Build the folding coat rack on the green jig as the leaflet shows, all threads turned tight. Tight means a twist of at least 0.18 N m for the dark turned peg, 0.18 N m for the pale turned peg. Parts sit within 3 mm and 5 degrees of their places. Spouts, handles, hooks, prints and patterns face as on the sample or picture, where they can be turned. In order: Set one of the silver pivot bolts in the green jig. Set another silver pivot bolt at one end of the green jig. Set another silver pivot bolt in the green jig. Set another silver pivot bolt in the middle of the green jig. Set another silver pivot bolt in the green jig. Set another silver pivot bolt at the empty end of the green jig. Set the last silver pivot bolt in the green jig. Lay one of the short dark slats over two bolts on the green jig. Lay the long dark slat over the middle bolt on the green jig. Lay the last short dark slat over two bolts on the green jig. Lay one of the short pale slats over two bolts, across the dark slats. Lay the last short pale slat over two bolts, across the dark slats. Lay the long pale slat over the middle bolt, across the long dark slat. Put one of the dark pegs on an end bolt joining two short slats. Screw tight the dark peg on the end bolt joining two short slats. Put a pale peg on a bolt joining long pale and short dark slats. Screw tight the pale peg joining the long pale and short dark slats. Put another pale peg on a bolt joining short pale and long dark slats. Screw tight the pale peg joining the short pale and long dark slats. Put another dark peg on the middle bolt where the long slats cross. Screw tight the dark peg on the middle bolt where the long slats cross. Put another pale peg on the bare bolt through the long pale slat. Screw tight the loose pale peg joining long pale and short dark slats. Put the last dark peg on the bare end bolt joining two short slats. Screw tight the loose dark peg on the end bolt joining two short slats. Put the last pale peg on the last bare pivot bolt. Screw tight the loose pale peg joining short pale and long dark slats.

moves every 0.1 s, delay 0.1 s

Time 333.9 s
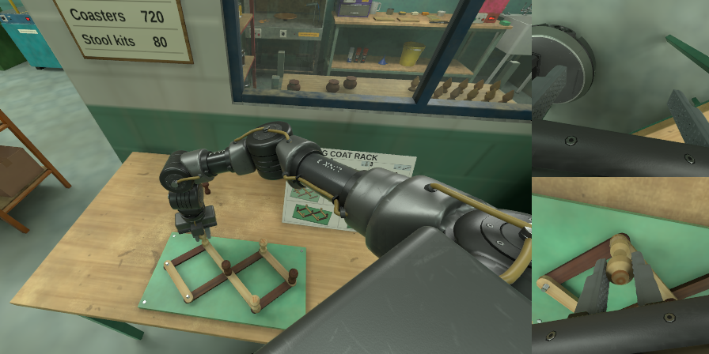C546 R450674346500600500600500508025e506582347 L369656233500600500437500578110e350557184

R500500501501559500500e499498500
R500500501500559500500e499498500
R500500500500559500500e501499500
R500500500501559500500
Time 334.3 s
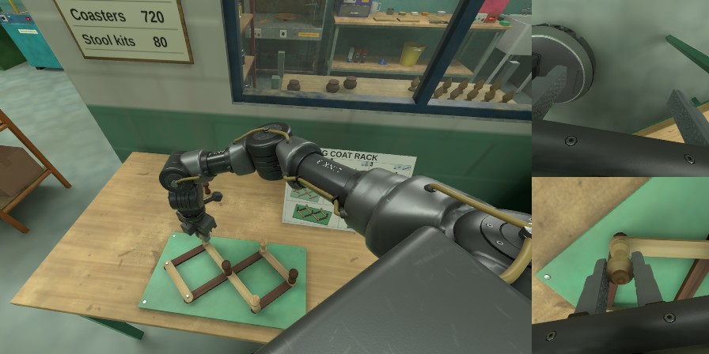C546 R451674346500600500579500439025e506582347 L369656233500600500437500578110e350557184

R500500500501559500500e501500500
R500500501500559500500e500495501
R500500501500559500500
R500500501501559500500e500500500
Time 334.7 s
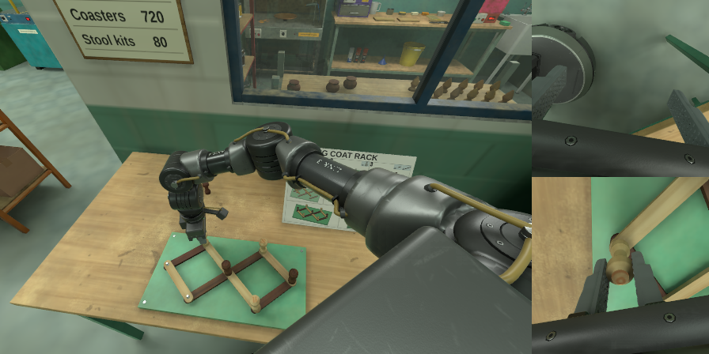C546 R450674346500600500507500400025e506582347 L369656233500600500437500578110e350557184

R500500501501558500500e500499500
R500500501501559500500e502499500
R500500501501559500500
R500500501501546500500
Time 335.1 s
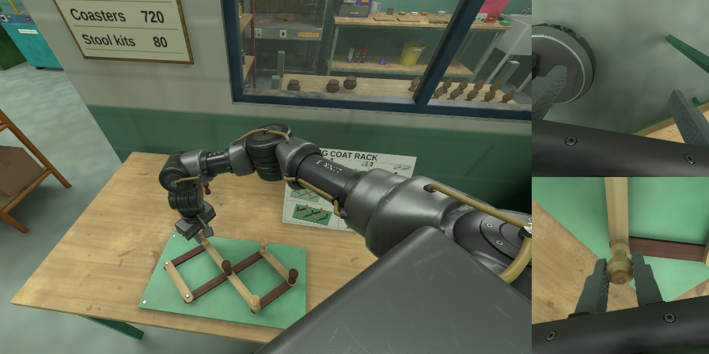C546 R450674346500600500431500427025e506582347 L369656233500600500437500578110e350557184

R501500501501524500500
hold
hold
R501500501500500500500
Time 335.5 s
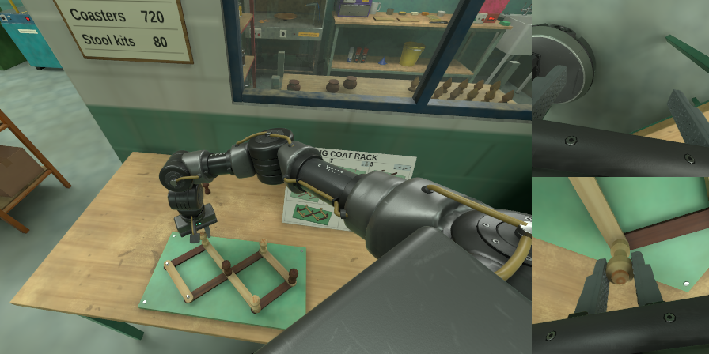C546 R450674346500600500412500453025e507585347 L369656233500600500437500578110e350557184

hold
hold
R500500500501477500510
R500500500501453500509e496487502
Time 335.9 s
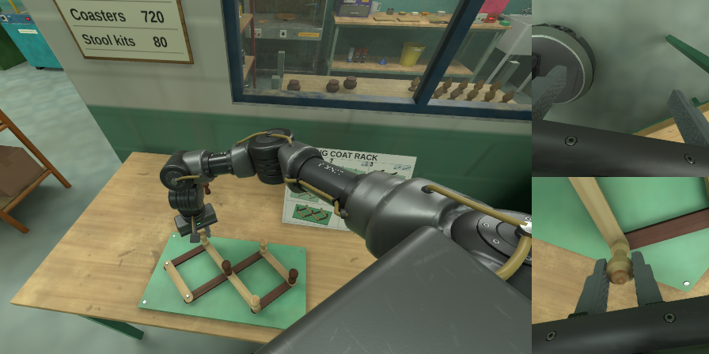C546 R450674346500600500413500450025e507585347 L369656233500600500437500578110e350557184

R500500500501442500500
R500499500500441500500
R500499499500441500500
R500499500500441500500
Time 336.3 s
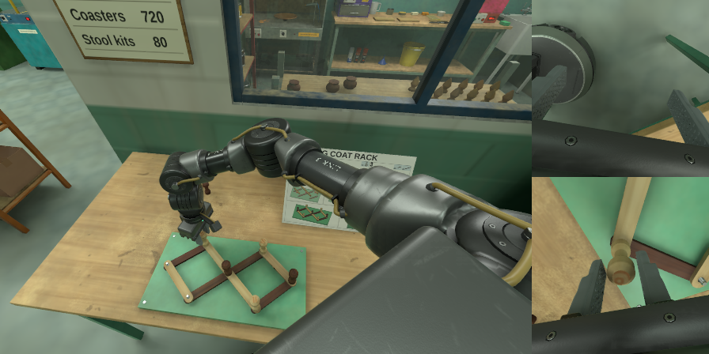C546 R450674346500600500476500403034e505580348 L369656233500600500437500578110e350557184

R500500500500441500500e493483500
R500500500500442500500
R500499500501441500500
R501500499501441500500
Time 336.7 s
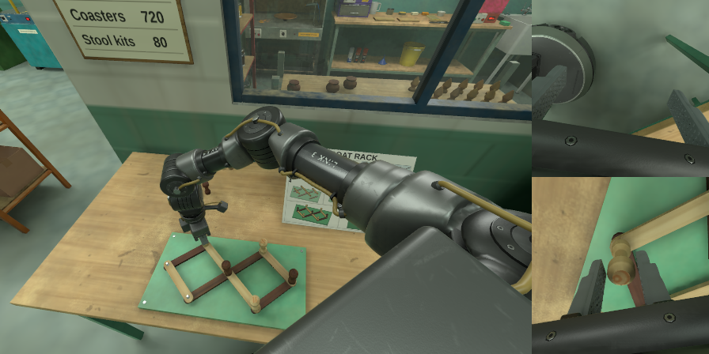C546 R450674346500600500564500423034e502572348 L369656233500600500437500578110e350557184

R501500500500441500500
R500500500500441499500e491484496
R500500500500442499500
R500499500500442500500e494491498
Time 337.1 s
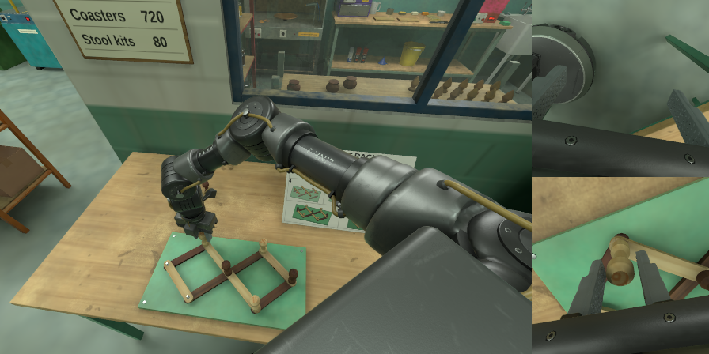C546 R450674346500600500599500485034e500568347 L369656233500600500438500578110e350557184

R500499500500441500500e500497500
R501500500500441500500e502502501
R501501500500442500500e500500500
R501500501500442500500e500498500
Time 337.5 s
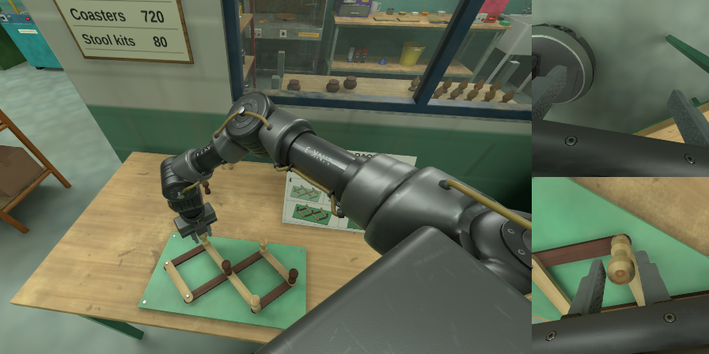C546 R450674346500600500570500571034e499566346 L369656233500600500437500578110e350557184

R500500500500441500500e500499500
R500500500500441500500e500499500
R500500500500442500500e500499500
R500499500500442500500e501502501
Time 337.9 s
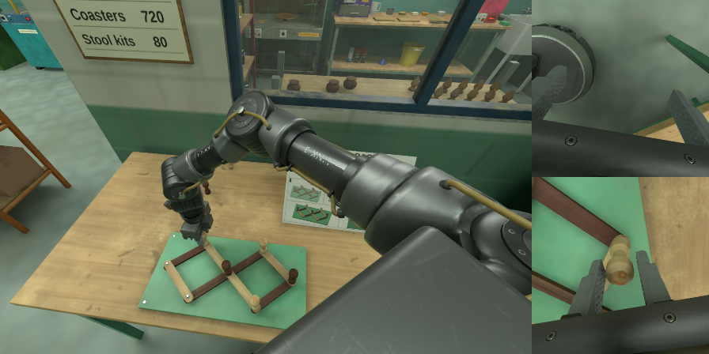C546 R451674346500600500494500600034e499565346 L369656233500600500437500578110e350557184

R500500500500442500500e500501500
R500500500500441500500e500500500
R500500500500441500500e500500500
R500500499500449500466
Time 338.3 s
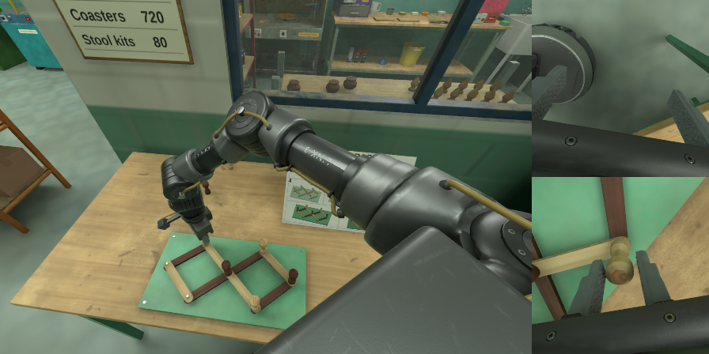C546 R450674346500600500429500570034e498565346 L369656233500600500437500578110e350557184

R501500500500488500500
R501499500500530500500
R501500500500554500500
R500500500500559500500
